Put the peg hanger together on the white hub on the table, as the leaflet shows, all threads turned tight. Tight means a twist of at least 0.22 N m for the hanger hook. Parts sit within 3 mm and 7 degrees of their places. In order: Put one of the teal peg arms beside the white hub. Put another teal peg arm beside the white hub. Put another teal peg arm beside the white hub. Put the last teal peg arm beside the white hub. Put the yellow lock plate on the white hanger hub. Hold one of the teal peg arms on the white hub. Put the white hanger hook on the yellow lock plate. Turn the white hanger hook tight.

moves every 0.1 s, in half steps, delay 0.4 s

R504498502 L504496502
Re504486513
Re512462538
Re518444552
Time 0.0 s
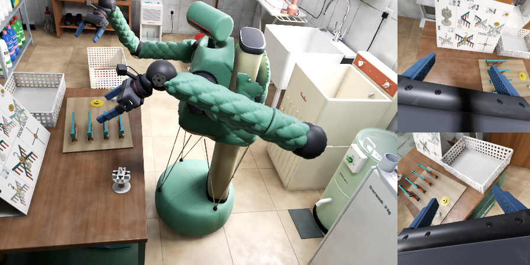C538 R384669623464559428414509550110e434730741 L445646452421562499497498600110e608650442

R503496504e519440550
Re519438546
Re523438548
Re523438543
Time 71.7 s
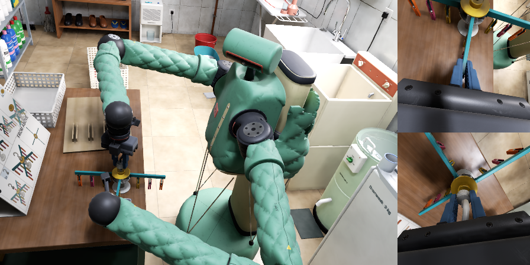C538 R458704450500600500596500473025e429651573 L460716417497575566600500505007e581688343

R501502503
R501506503
R501506503
R501506503
R501506503
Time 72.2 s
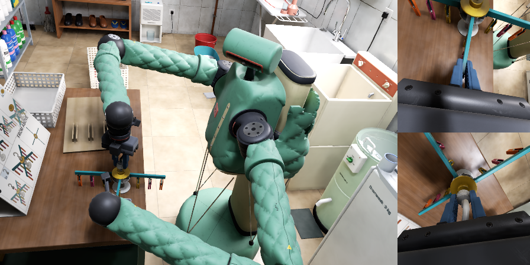C538 R458704449500600500596500473025e429651573 L460716417497575566600500505007e581688343

R501508503
R501510503
R501512503
R502504501
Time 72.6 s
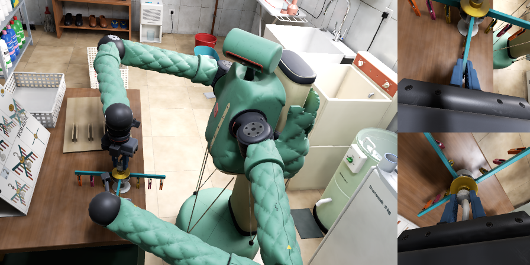C538 R458706450500600500596500473025e429653573 L460716417497575565600500505007e581688343

hold
hold
R501502503499544502500e505490491
R501502503499586502500
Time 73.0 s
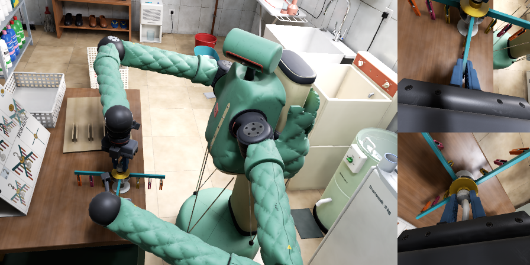C538 R458708450500600500596500473025e429654573 L460716417496575565600500505007e581688343

R501502503500606500500
R501500503500608500500e509474491
R501500503500608500500
R501500503499608502500
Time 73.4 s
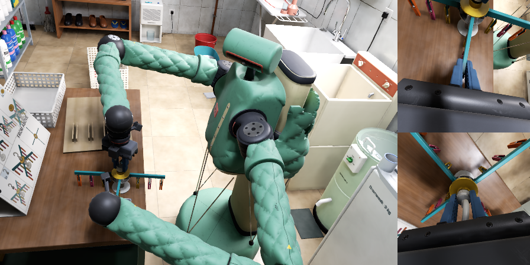C538 R458708450500600500588500453025e429652573 L460716417496575566600500505007e581688343

R501500503500606500500e510472489
R501500503500606500500
R501500503500608500500
R503500504500608500500e515468488
